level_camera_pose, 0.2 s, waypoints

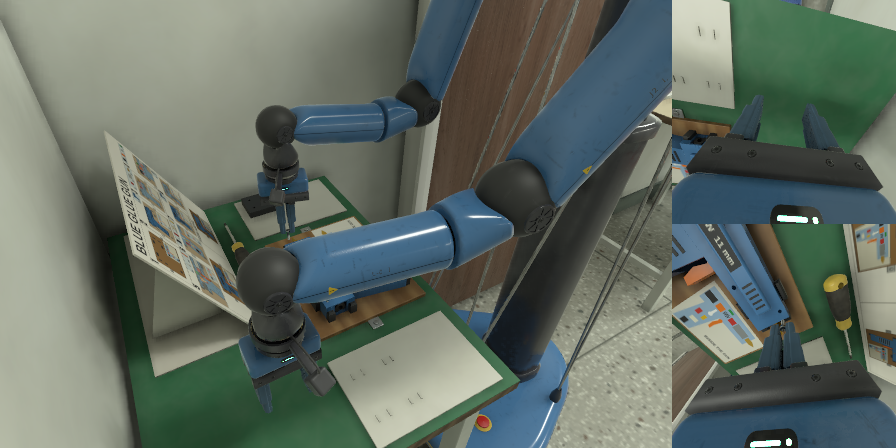R -108 561 704, 0 100 0, -98 0 -20, 8. L -76 570 335, 0 100 0, -88 0 -47, 56. Base. Camera 1432, -1 62 78, 100 1 0
R473640426500600500402500480008 L481642334500600500412500453056 B500500500

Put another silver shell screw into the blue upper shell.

R474643424500600500403500478000
